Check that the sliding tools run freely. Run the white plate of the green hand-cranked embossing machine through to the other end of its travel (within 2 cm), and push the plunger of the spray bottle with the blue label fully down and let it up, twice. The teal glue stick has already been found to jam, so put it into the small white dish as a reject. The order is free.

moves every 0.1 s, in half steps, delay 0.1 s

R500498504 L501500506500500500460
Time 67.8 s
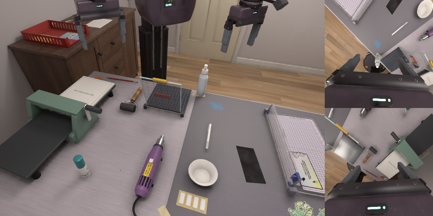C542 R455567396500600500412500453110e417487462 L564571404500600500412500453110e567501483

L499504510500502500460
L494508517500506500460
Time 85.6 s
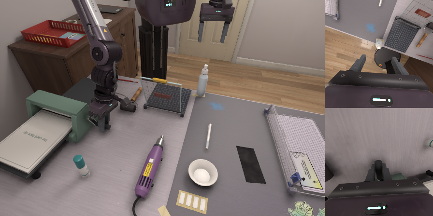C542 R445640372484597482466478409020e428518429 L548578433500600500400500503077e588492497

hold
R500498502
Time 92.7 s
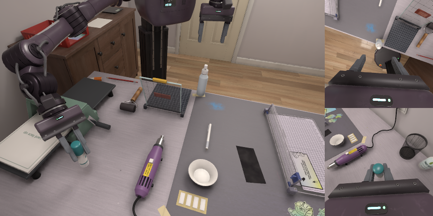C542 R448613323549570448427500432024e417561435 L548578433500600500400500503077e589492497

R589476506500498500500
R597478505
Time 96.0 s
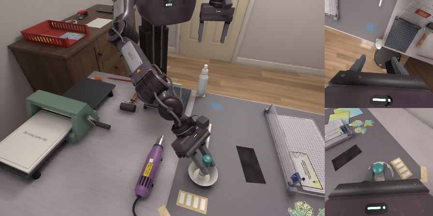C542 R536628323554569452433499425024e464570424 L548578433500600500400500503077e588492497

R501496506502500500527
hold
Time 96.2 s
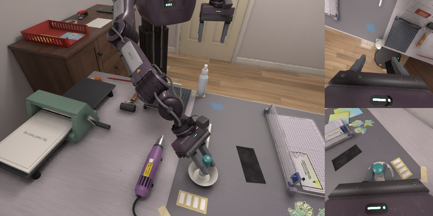C542 R536628323554569452433500425024e464570424 L548578433500600500400500503077e588492497

hold
hold
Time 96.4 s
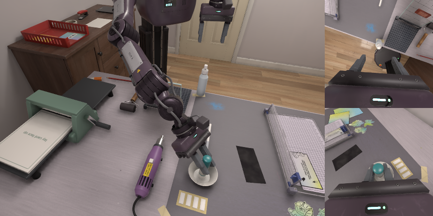C542 R536628323554570452433500425038e465570424 L548578433500600500400500503077e588492497

hold
hold
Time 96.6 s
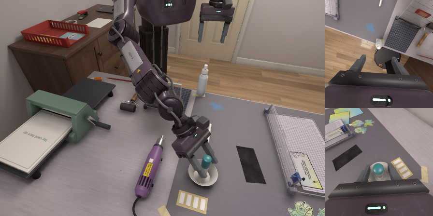C542 R536628323554570452433500425051e465570424 L548578433500600500400500503077e588492497

R497494506
R491486511
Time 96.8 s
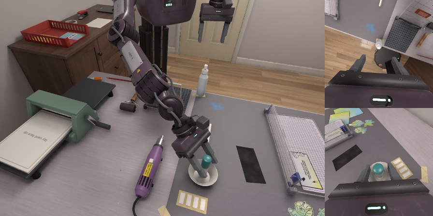C542 R536628323554570452433500425051e465570424 L548578433500600500400500503077e588492497

R484476518
R471460530
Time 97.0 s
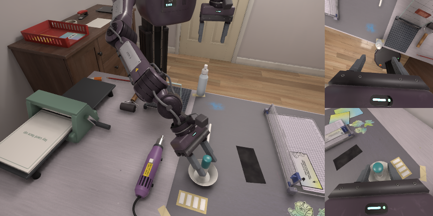C542 R534626325554570452433500425051e460571424 L548578433500600500400500503077e588492497

R460446539500500500526e426508509
R460432541e432496506
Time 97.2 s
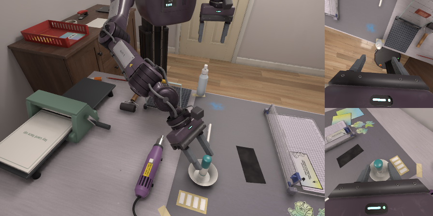C542 R531622328554570452433500426051e456572425 L548578433500600500400500503077e588492497

R466422536
R477410527
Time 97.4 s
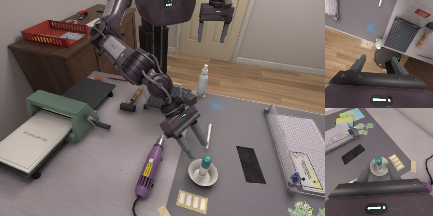C542 R527614332553570452433500426055e447573426 L548578433500600500400500503077e588492497

R486400518
R491398511
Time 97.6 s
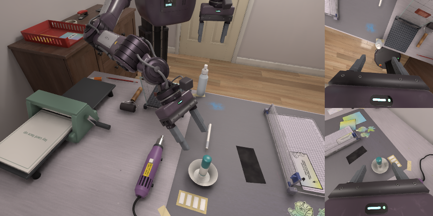C542 R524601334553570452433500426077e442569426 L548578433500600500400500503077e588492497

R493408511
R495432509
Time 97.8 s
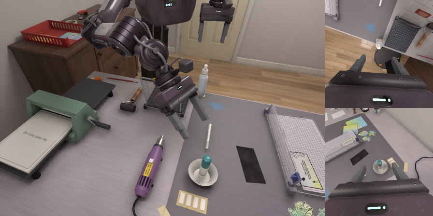C542 R523591335554570452433500425077e442565424 L548578433500600500400500503077e588492497

R497458506
R498480504
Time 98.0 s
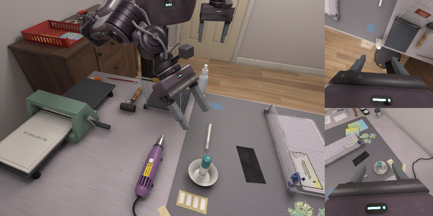C542 R523586336554570452433500425077e442564424 L548578433500600500400500503077e588492497

hold
hold
